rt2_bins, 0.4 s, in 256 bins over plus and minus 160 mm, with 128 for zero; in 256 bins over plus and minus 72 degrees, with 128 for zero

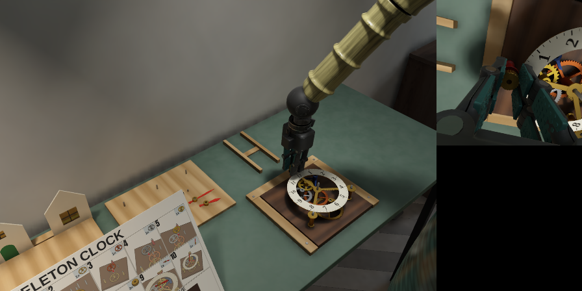R 702 -289 88, 0 1 -100, -100 0 0, 20. Base. Camera 80 381 918, 65 -41 -64, -56 -83 -3

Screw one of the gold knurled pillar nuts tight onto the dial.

0 128 128 128 128 128 44 223 128 128 128
